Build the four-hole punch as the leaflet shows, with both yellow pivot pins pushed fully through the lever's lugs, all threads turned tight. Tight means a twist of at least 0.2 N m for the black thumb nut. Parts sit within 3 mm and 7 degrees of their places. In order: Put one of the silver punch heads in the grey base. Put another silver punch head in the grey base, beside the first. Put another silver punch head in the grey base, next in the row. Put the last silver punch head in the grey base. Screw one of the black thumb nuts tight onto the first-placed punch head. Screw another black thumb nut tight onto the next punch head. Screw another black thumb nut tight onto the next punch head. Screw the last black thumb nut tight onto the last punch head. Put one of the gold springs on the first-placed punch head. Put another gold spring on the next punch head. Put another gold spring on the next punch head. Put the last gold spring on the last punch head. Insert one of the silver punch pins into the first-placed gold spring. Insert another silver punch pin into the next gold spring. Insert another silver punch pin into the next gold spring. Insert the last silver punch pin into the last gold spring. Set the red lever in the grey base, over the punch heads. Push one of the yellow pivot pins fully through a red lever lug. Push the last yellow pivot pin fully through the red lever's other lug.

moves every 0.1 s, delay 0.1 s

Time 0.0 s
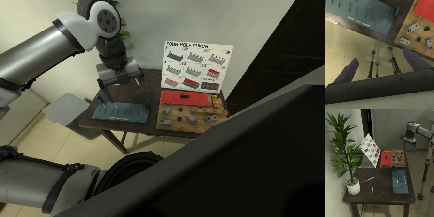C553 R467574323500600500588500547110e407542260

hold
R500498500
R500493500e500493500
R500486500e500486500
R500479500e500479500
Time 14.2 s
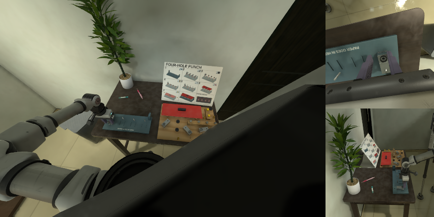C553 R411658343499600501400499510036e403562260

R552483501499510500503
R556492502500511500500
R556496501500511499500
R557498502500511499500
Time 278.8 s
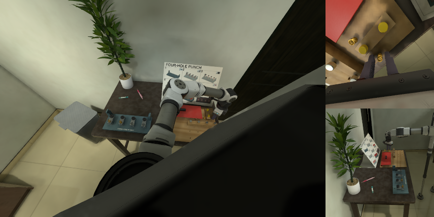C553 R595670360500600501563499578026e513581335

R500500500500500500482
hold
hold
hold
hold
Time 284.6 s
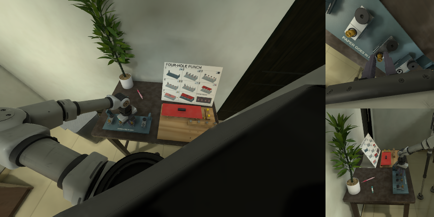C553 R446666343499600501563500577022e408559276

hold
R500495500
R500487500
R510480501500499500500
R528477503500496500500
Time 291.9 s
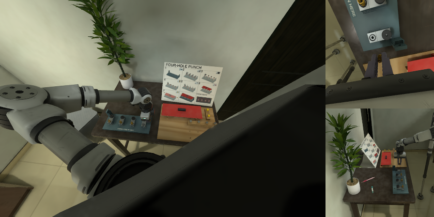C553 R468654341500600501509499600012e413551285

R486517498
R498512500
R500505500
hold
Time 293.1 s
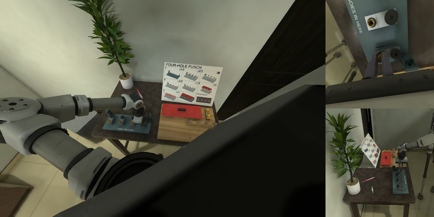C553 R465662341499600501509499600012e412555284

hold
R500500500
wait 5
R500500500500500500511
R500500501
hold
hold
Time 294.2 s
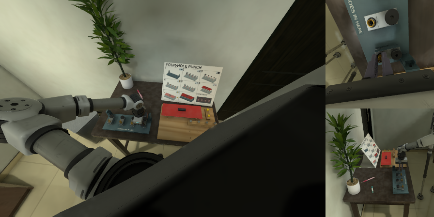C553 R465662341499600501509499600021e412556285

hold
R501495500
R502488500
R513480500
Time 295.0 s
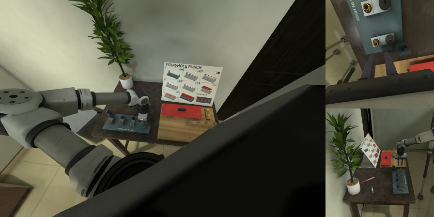C553 R481657342499600501508499600026e417556293

R559500504
R559500504500498500500
R558500504
R558500504500499499500
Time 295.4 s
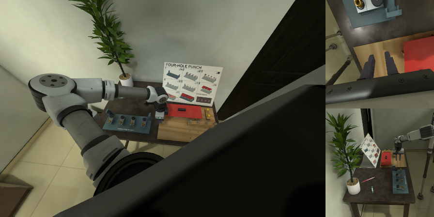C553 R502653343499600500506500600026e431555311

R558500504500499499503
R558500504
R558500504500498500504
R557501504
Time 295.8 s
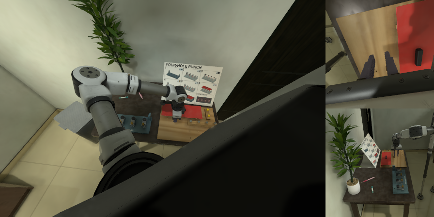C553 R529653345500600500504500600030e448559325

R556502504
R545505503
R529508502500499500500
R514507501
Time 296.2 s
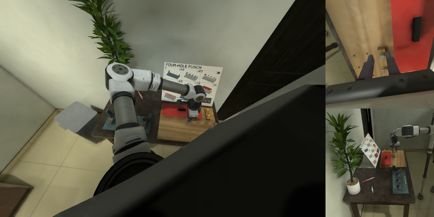C553 R547654347499600500503500600030e464563332

R505504500
hold
hold
R500501500
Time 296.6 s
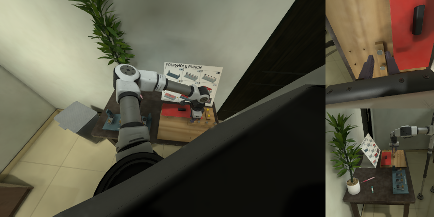C553 R549655347500600500503500600030e466564333

R500507501501500499500
R499514501
R499518500
R500517500
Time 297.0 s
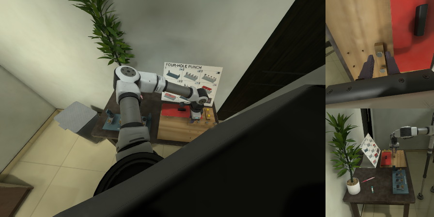C553 R548661347500600501503499600030e466566333

R500512499
hold
R500500500
R500499500500500500479
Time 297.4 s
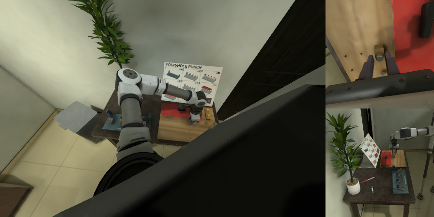C553 R548663347500600501503499600030e466568333

hold
hold
hold
hold
hold
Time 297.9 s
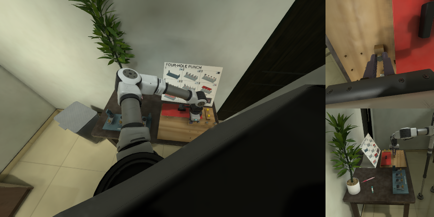C553 R548663347500600501503499600015e466568333

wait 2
R500493500
R500485500
R500477501
R497473500
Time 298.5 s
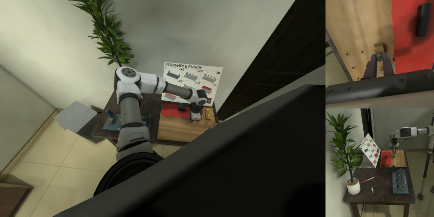C553 R548656347500600501503499600015e465565333

R485469500
R470469500
R456476500
R448485500
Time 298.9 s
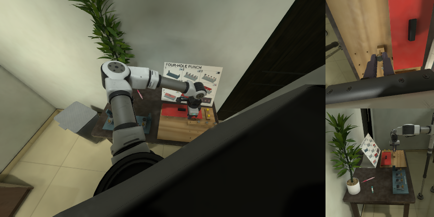C553 R535645347501600501503499600015e454557327

R443493500
R442496500
R441499500
R441500500
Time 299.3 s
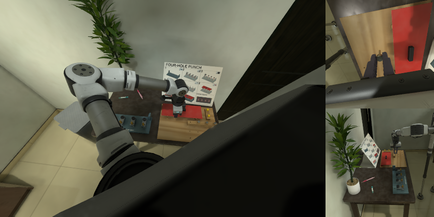C553 R514644347501600501503499600015e435553314

R441500500
R442500500
R442500500
R442500500
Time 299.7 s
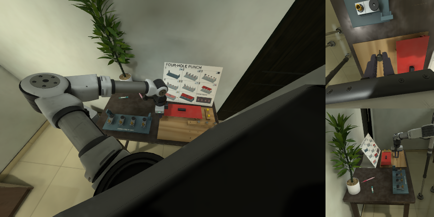C553 R490644347500600501503499600015e421551298

R441500500
R441500500
R441500500
R442500500
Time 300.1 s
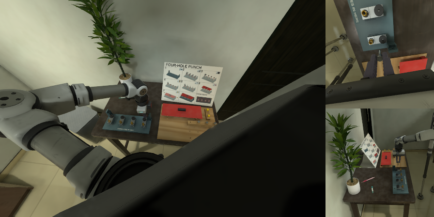C553 R463644346500600501503499600015e412551282

R442501500
R442501501
R441500501
R441500500
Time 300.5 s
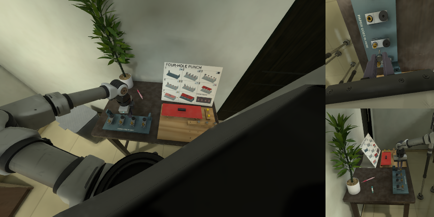C553 R439644346500600500503500600015e407552270

R442501500
R442502500
R443503501
R447504500
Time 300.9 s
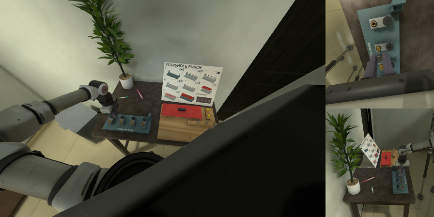C553 R418645346500600500503500600015e405555262

R461506500
R475507500501500501500
R489505501
hold
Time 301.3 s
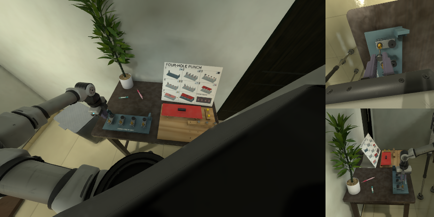C553 R406647346499600501503499600015e404558260

R500500500
hold
R500500500
R500502501
R500504501
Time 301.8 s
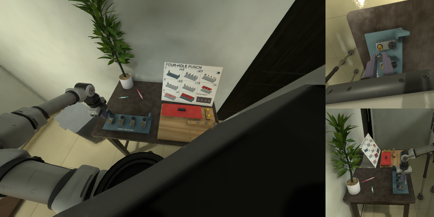C553 R406648346499600501503499600015e404558260

R500506501
R500506500
R500506500
R500506500
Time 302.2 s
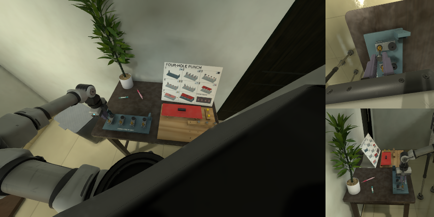C553 R406650346499600501503499600015e404559261

R500506500
R500506500
R500506500
R500506500
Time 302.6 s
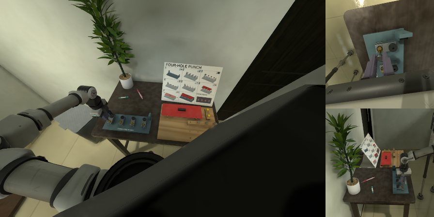C553 R406653346499600501503499600015e404561261

R500505500
R500505500
R500506500
R500506500
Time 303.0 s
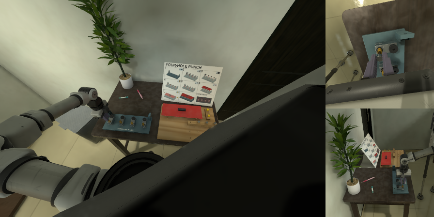C553 R406654346499600501503499600015e404562262

R500506500
R500506500
R500506500
R500506500
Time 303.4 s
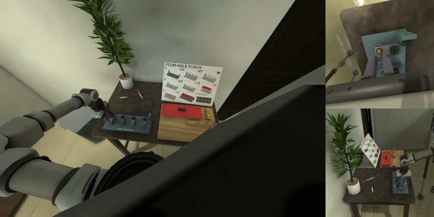C553 R406657346499600501503499600015e403563262

R500505500
R500504500
hold
hold
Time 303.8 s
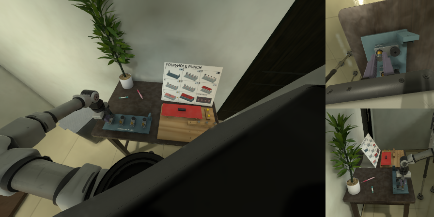C553 R406659346499600501503499600015e403564263

hold
R500500500500500500510
hold
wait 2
R501496500
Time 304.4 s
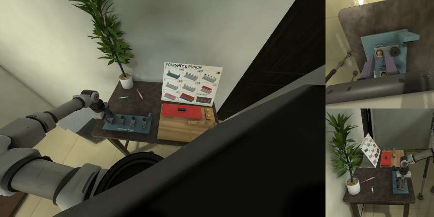C553 R406659346499600501503499600025e403564263

R503489500
R514483500
R532482500
R547486499
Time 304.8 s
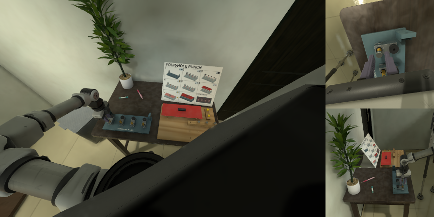C553 R412653347499600501502499600025e404560262

R555493499
R557497499
R559500500
R559500500
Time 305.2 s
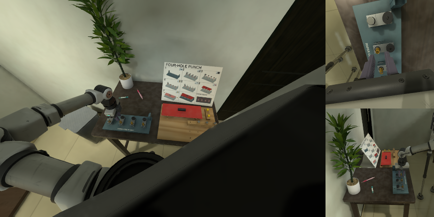C553 R435651346499600501503499600025e406556268

R559500499e510494528
R558499499
R558500499
R558500499499500499503
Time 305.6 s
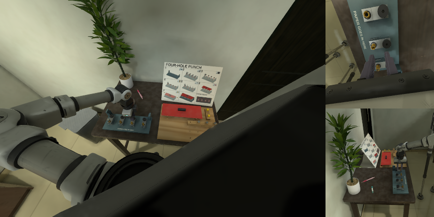C553 R459651346499600501503499600025e410554280

R558500499
R558500499
R558500500
R558500500
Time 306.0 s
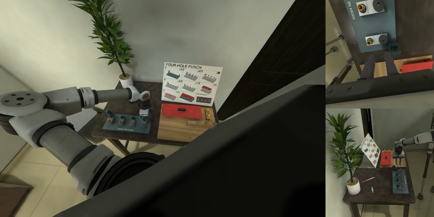C553 R483651346500600500503500600028e418556295

R558500499
R558500499
R558499499
R558499500
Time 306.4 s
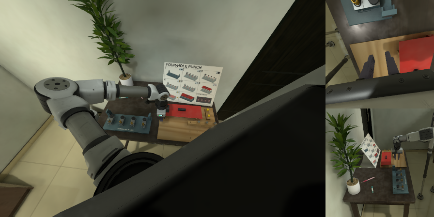C553 R507651346500600500503500600028e430558311

R558500500
R558500500
R558500499500500500500
R559500499500500500503
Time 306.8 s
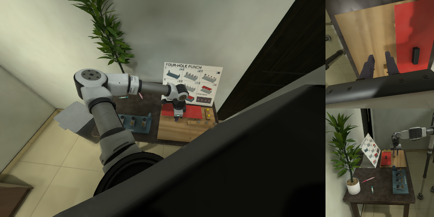C553 R528651346500600500503500600028e448561325

R559500499
R557501500
R555504500
R545508500
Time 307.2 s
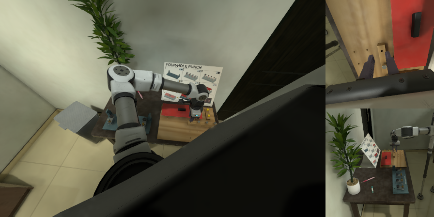C553 R554652346500600500502500600031e469565334

R529512500
R513512500
hold
hold
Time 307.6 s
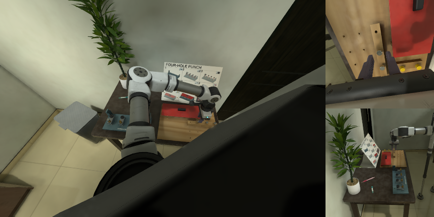C553 R562656346500600500502500600031e477568336

hold
R500507499
R501515499
R501520499
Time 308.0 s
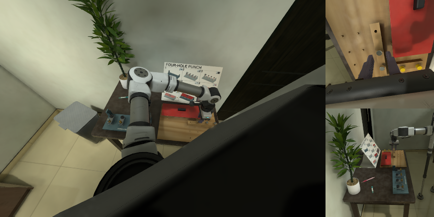C553 R562657346500600500502500600031e477570336

R500518500501500500500
R500511500
hold
hold
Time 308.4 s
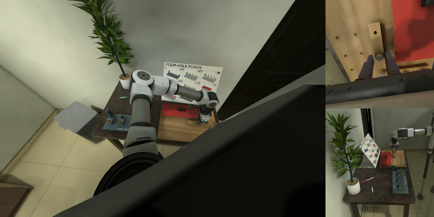C553 R562663346500600501502499600031e478572336

R500500500500501500478
hold
R500500500500500500500
hold
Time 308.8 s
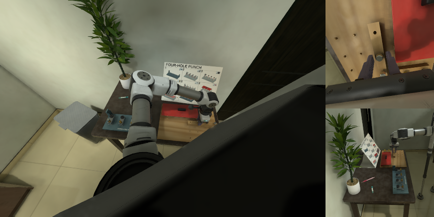C553 R562663346500600501503499600018e478572336

hold
hold
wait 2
R500492500
R500484500
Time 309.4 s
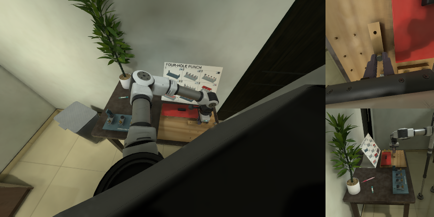C553 R562662346500600501503499600015e478572336

R499476500
R496472500
R483468500
R466469500
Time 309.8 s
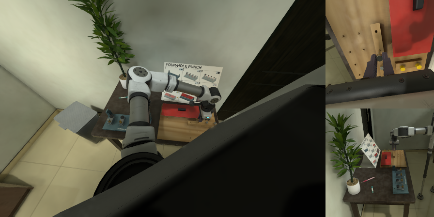C553 R560651345500600501503499600015e474565335

R451476500
R444486500
R440494500
R439497500
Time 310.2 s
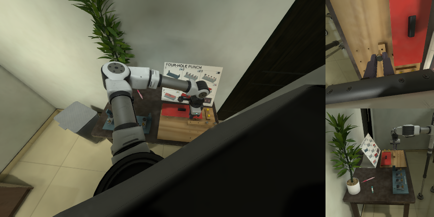C553 R535644345500600501503499600015e453559327

R439499500
R439500500
R440500499
R440500499
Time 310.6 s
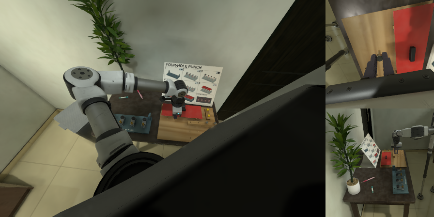C553 R513644345500600501503499600015e433556313

R439500500
R439500500
R439500500
R440500500
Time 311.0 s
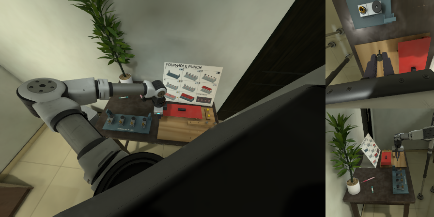C553 R485644345500600501503499600015e419554296

R440500500
R439500500
R439501500
R439501500
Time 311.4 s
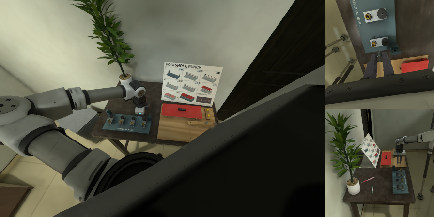C553 R463644345500600501503499600015e410553279

R440501500
R440501500
R441503500
R444504500
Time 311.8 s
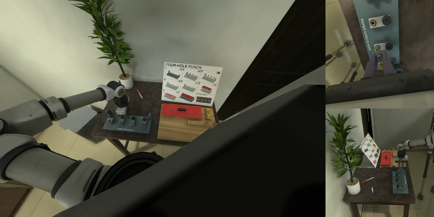C553 R439645345500600501503499600015e406554266

R458506500
R473507500
R488506501
hold
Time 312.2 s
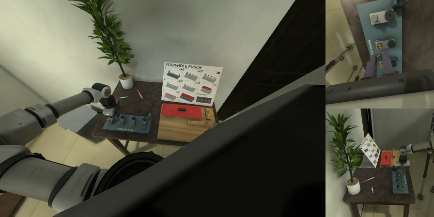C553 R426647345499600501503499600015e405556262

R500500500
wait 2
R501502500
R502504501
R502506501
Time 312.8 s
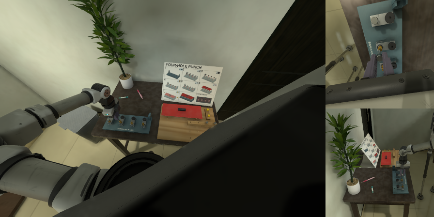C553 R426648344499600501503499600015e405557262

R501506501
R501506500
R501506500
R500506500
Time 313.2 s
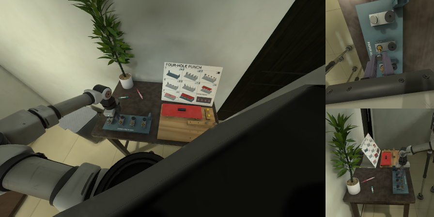C553 R427650345499600501503499600015e404558263

R500506501
R500506500
R500506500
R500506500
